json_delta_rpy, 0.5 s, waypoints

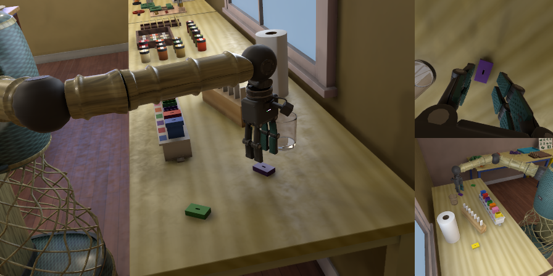R 900 -408 66, -2 0 -100, -76 -65 1, 44. Camera 802 -1383 604, -3 89 -45, 99 -2 -11

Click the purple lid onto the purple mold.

{"arm": {"position": {"x": 4.3, "y": -1.6, "z": -46.4}, "rotation": {"roll": -0.3, "pitch": -1.0, "yaw": -0.5}}}
